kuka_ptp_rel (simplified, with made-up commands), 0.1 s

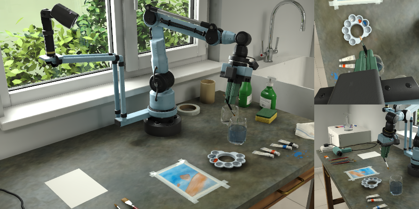R joints -23 -7 103 -16 94 104, 299 63 198, 4 -28 -96, -99 -14 0, 5. Camera 1047 -846 637, -73 57 -36, 62 78 -2

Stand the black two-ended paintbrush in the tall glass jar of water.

PTP_REL {A1 -5.16, A2 2.22, A3 0.81, A4 -2.10, A5 2.55, A6 3.88}
GRIP(0.0)
